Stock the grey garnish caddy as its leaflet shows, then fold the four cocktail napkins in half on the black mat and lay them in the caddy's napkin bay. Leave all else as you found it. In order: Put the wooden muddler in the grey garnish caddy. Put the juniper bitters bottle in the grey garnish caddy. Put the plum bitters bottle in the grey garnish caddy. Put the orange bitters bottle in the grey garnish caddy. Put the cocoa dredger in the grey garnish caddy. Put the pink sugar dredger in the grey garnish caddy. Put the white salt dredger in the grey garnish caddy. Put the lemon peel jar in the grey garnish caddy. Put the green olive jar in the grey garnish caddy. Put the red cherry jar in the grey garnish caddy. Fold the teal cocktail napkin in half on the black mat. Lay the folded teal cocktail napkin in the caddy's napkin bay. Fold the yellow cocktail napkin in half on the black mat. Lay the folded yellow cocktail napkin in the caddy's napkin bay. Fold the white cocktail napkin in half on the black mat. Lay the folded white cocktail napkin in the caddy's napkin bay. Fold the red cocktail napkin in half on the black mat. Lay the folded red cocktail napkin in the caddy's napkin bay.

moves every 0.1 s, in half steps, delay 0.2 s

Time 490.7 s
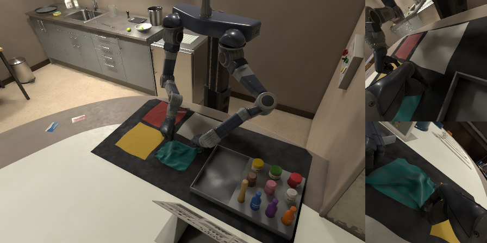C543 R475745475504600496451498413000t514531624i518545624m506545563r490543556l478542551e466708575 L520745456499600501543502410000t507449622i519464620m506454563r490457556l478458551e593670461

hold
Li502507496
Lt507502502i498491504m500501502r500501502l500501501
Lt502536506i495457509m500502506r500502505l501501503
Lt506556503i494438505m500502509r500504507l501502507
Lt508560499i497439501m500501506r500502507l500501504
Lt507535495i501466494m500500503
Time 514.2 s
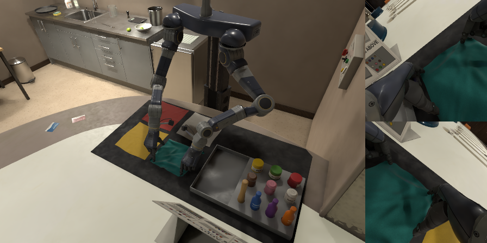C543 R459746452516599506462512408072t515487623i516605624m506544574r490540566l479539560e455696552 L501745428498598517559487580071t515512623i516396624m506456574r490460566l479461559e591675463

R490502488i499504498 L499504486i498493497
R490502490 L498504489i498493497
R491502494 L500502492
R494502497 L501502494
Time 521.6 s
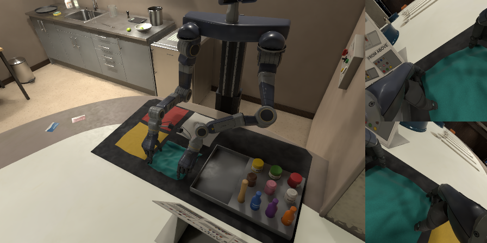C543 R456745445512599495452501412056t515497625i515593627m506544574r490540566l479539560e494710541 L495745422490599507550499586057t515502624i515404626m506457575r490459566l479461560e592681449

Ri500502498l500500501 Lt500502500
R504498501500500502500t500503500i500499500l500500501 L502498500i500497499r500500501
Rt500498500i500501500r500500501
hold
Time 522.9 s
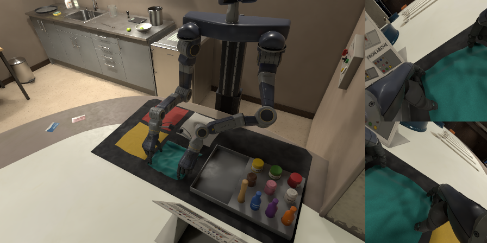C543 R457746445511599495452501412056t515498625i515596626m506543574r490540566l478539560e494710541 L496746422490599506550500586057t515502625i515404625m506457574r490459566l478461559e592681450

R502500502
R502502502 L504502501
R502504502
R502504502 L502502502
R502504502 L502502502
L502502502
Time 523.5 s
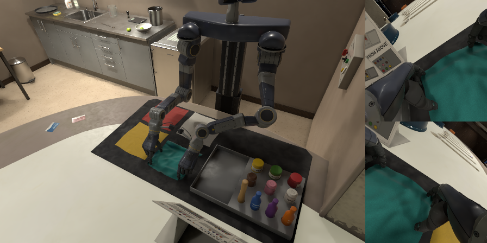C543 R457746445511599495452501412056t515498625i515596626m506543574r490540566l478539560e494710541 L496746422490599506550500586057t515502625i515404625m506457574r490459566l478461559e592681450

R502502502 L502502500
Ri499500500
hold
Rt499499500
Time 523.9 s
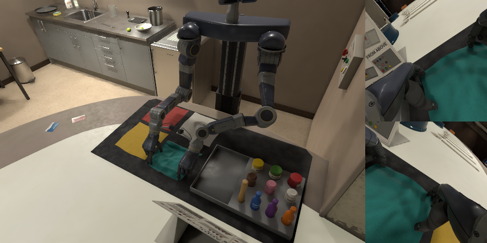C543 R457747445511599494452500412057t515498625i515596626m506543574r490540566l478539560e494710541 L496747422490599506550500586057t515503625i515404625m506457574r490459566l478461559e592681450

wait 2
R500504502 L502502502
R500504502502500498500t500505501i500495501m500500499r500500499l501500499 L502504502502500498500
Rt500510501i500491501m500500497r500500497l501500497
hold
R502504502t500507500i500491501m500500497r500500497l501500497
Rt500504500m500500497r500500497
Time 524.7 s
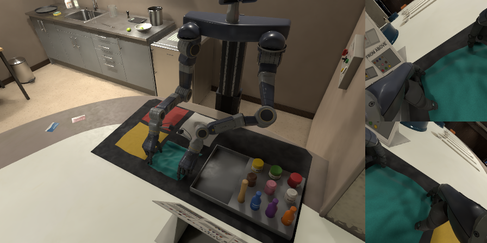C543 R457746445511599495452501412051t515503625i515594626m506543572r490540564l479539558e494710541 L496747422490599507550499586057t515502625i515404625m506457574r490459566l478461559e592681450

Rt500501500i500496500m500500497l501500498
Rt500499500i500497500m500500497r500500497l500500498 Li501501501
Rt500498500i500499500m500501498r500501498l500501499
Rt500497499m500501500r500501500
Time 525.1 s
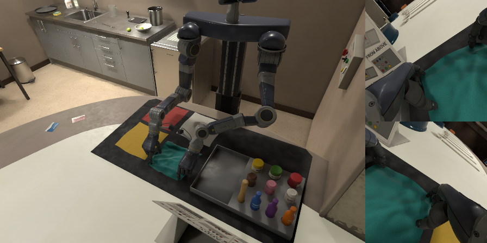C543 R457746445511599495452501412046t515506625i515592626m507543568r490540561l479539555e494710541 L496747422490599507550499586057t515502625i515404625m506457574r490459566l478461559e592681450

Rt500499499i500497500m500500502r500501502l500500501 L502506502t500497500i500503500
Rt500508500i500489501 Lt500496500
R502506502t500520499i501478499m500500499r500501499 L502504502
Rt501525498i502472498m500500497r500500497l500501498 L502504502t500496500i500505500
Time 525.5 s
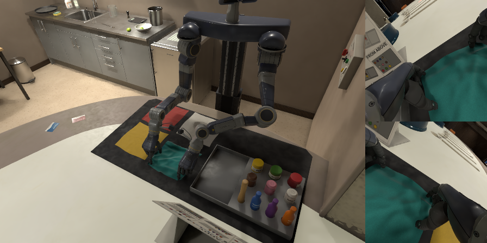C543 R457746445511599495452501412048t515505625i515592626m507544568r490541561l479540555e494710541 L496747422490599506550500586056t515501625i515405626m506457574r490459566l478461559e592681450

Rt501522496i502474496r500500497 Lt500496500
R505506505t501522494i502473493m500500497r500501497l501501498 Lt500496500i500506500
Rt501518494i502478493l500501498 Lt500495500i500507500
R504502503t501514496i502486496m500501498 Lt500495500
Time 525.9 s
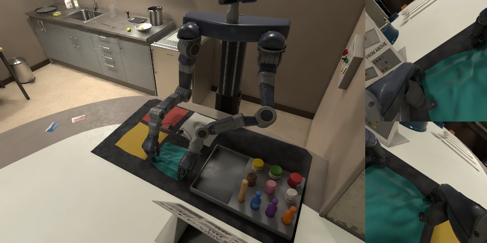C543 R456747444511599494452500412013t516529623i517570625m507544566r490541559l478540553e494710541 L496747421490599507550499586053t515499624i515405625m506457574r490459566l478461559e592681450

Rt501510497i501490497r499501498 Lt500495500i500508501
R502502502t501511497i501489497m500501499 Lt500495500i500508501
R502504500t501513496i501488496 Lt500495500
Rt501514495i502487495 Lt500495500i500502500
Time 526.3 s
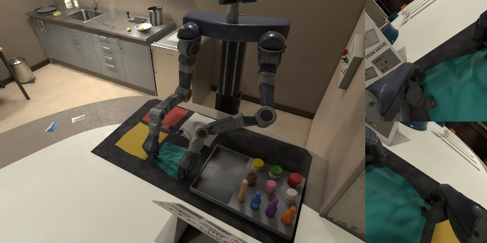C543 R457747445511599495452501412000t516540620i517555621m507545563r490543556l478541551e494710541 L496747422490599507550499586048t515495624i515408625m506457574r490459566l478461559e592681450

R500506502t501516494i502486494 Lt500495500
Ri503485494
Lt500495500
Rt502517494
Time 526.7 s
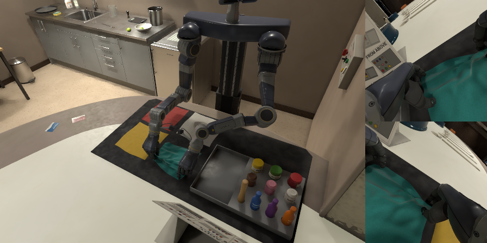C543 R457747445511599495452501412000t516540621i517554622m507545563r490543556l478542551e494710541 L496747422490599507550499586044t515492624i515408625m506457574r490459566l478461559e592681450

Rt501517493i501484493
R502508502i500484493
Rt502518493i500483493 Lt500501500
R502506502 Lt500493500i500510501r500500499
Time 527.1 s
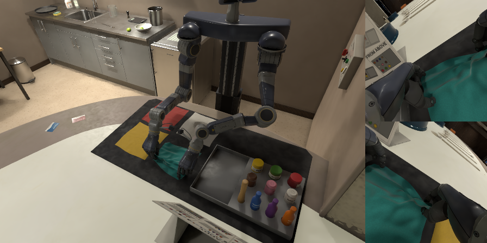C543 R457747445511599495452501412000t516540622i520554623m507545563r490543556l478542551e494710541 L496747422490599507550499586044t515491624i515408625m506457574r490459566l478461559e592681450

Lt501484499i501519500m500500497r500500497l501499498
Rt504520492i504482492 Lt501474496i501528498
Lt502475495i502528496m500500497r500500497l501500497
Lt501479495i502526495m500500497r500500497l500500498
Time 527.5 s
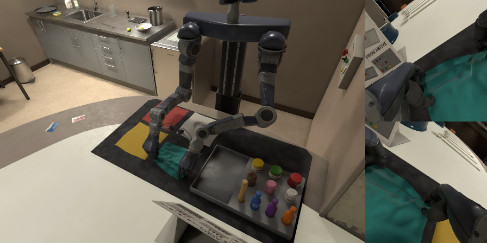C543 R457747444511599495452501412000t514540622i517553623m507545563r490543556l478542551e494710541 L496746421490599507550499586030t516481624i516416625m506456572r490459564l479460558e592681450

R497506506t504521491 Lt501485496i502518495m500500497r500500497l500500498
Lt500488497i501512497m500500497r500500497l500500498
L500502502t501489497i501510497m500500497r500500497l500499498
R499504504 Lt501488496i501511496m500500497l500499498
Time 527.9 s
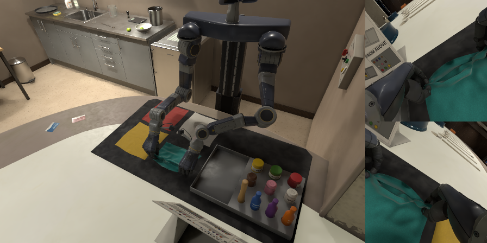C543 R457747445511599495452501412000t514540623i517553623m507545563r490543556l478542551e494710541 L496747422490599507550499586000t517459620i518443621m506456568r490459561l479460555e592681450

Lt501487496i502513496m500500497r500499497l500499498
Lt501486495l500499498
Lt501485494i502515494m500499498
R500506502 Lt501484494r499499499l500499499
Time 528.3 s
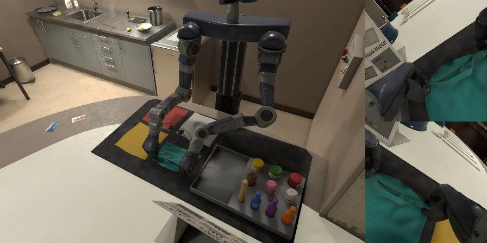C543 R457747445511599495452501412000t514540623i517553623m507545563r490543556l478542551e494710541 L496747422490599507550499586000t517458621i518444622m506456564r490459558l478459552e592681450

Li502516494m500499499
Lt501483493r500499499
Li502517493r500499499
L500504502t501482492
hold
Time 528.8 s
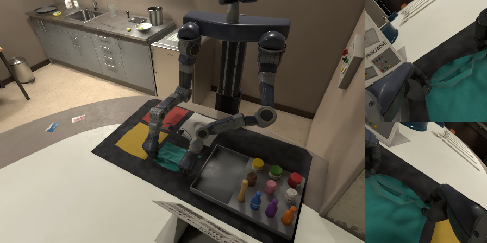C543 R457747445511599495452501412000t514540623i517553623m507545563r490543556l478542551e494710541 L496747422490599507550499586000t517459622i517444623m506455563r490458556l478458551e592681450

Li503517493
L502502500
Lt502481492
hold
Li503518492
L502504500
R501504504
R502500502 L502498500
R500494502 L500492500
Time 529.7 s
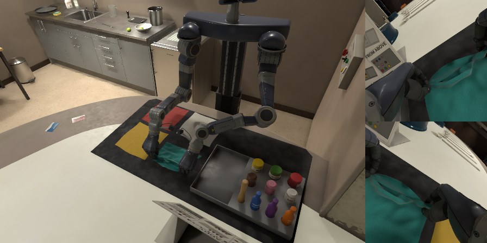C543 R457747445511599495452501412000t514540623i517553623m507545563r490543556l478542551e494710541 L496747422490599507550499586000t516458622i516444623m506455563r490457556l478458551e592681450

R498484500 L498482498t502481492
R498474498498500502500i504481491 L498472498498500502500
R498466498 L498468498
R498464498498500502500 L500466500498500502500t502480491i503519492
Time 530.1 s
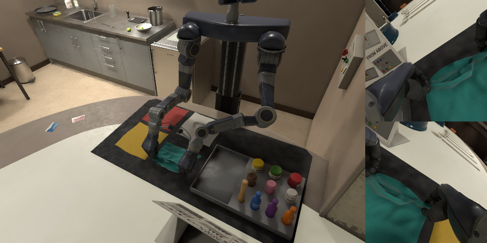C543 R456745444511599495452501412000t514540623i517553623m507545563r490543556l478542551e493710540 L495744421490599507550499586000t516458622i516444624m506455563r490457556l478458551e592681449

R499464496498500502500 L498466498
R499466496 L497466495498500502500
R495466493498500500500 L497466493e498482487
R494464491 L496466491t504490496i497509495
